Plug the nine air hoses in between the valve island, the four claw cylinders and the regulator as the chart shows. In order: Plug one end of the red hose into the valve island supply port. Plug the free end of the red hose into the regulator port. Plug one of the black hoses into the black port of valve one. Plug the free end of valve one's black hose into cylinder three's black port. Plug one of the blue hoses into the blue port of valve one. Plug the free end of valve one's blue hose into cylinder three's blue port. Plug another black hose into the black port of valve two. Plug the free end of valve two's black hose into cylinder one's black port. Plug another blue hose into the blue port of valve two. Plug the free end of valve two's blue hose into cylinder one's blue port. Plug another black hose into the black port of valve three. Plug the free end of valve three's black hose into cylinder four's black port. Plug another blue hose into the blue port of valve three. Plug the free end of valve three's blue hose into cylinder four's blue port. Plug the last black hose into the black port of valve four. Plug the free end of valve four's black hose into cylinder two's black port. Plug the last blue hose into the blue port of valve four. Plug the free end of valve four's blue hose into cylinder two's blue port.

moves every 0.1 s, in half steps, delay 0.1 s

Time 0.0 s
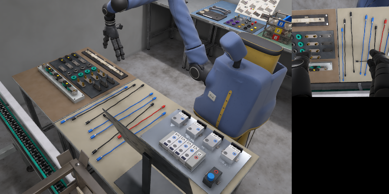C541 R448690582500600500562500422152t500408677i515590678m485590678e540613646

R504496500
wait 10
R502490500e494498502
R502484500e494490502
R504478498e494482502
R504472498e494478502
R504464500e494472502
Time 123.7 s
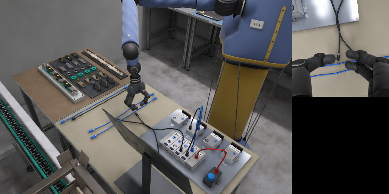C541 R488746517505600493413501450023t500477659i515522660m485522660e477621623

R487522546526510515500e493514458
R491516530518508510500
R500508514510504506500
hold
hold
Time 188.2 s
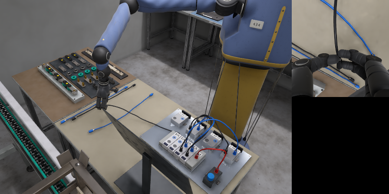C541 R434750521491600500484498401000t500485659i515503661m485513660e477627617

R420430514500472502500t500518488i500485489m500485492
R424426506498476500500t500519487i500484488m500484491
R432418497498478498500t500520486i500483488m500483491
R440416491498480498500
R464436489500486500500
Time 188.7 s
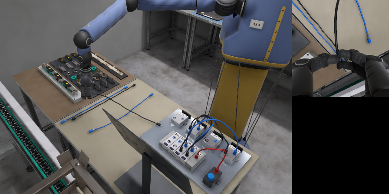C541 R409729523493600495512496401000t500485659i515503661m485513660e476624615

R486460492500492500500
R496474492t500519487m500484491e495500472
R498474492500498500500t500516490i500486491m500487493e495500472
R498472492500498498500t500514491i500488492m500489494
R496474494500496498500t500516490i500487491m500487493
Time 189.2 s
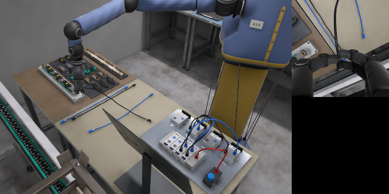C541 R405720521494600494517495402000t500485659i515503661m485512660e475623612

R496474492t500518488i500485489m500485492e497496474
R496474492500498498500t500520486i500484488m500484491e497488470
R500472490498498498500i500483488m500483491e495486472
R504474488498498498500e495484474
R508474486500498496500e499480470
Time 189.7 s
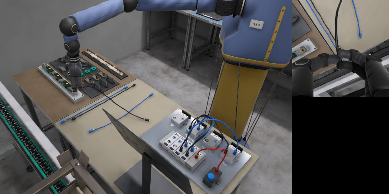C541 R404713518496600493520494402000t500485659i515503661m485512660e475619608

R510472484t500521486m500483490e497480468
R510474484498500496500e499480474
R510476486e496482476
R510474488498500496500
R510474486
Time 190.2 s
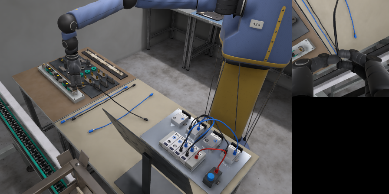C541 R405708514499600492520492402000t500485659i515503661m485512660e474614605

R520472478498500494500
R537466467496502490500
R543462461496504490500
R555464455496508488500
R571468447496510484500e501468464
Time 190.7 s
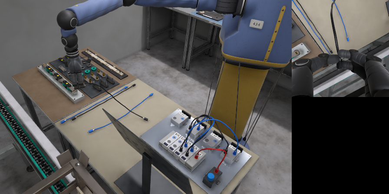C541 R413699504507599489517488402000t500485659i515503661m485512660e474607600

R583474446494512480500e501478468
R589480444494514480500e500494478
R591492450494514478500e500504486
R595496450492514478500
R595502454492514478500
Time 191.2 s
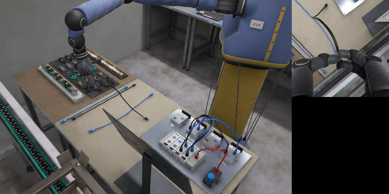C541 R436695489522596482502481402000t500485659i515503661m485512660e474604598

R597506456494514476500
R597512458494516476500
R597516458492516476500e498516508
R597520462492516476500
R599522462493516474500
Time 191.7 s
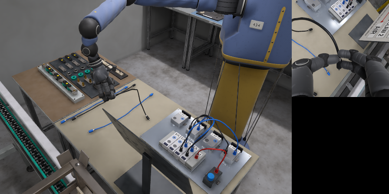C541 R462698476538589473484478404000t500485659i515503661m485512660e474608600

R599526464493514474500
R595528466491514474500
R595532468491516472500
R595536470493516472500e498522510
R595540470493514472500
